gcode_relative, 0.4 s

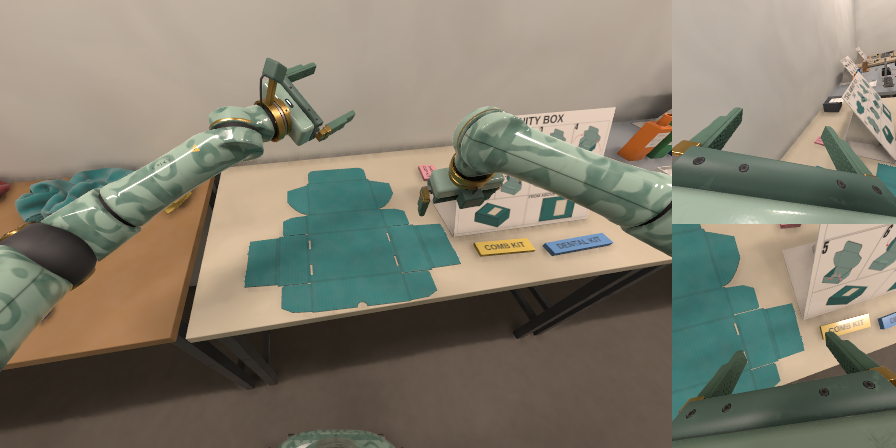R 550 -246 951, 33 -16 -93, 7 -98 19, 110. L 679 14 1130, 72 -69 3, -58 -63 -51, 110. Base. Head 0 49. Camera 159 0 1334, 66 0 -75, 0 -100 0

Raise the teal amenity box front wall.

T2 G91 G1 X7.9 Y73.7 Z-131.4 A-3.2 B42.8 C18.9 S110.0
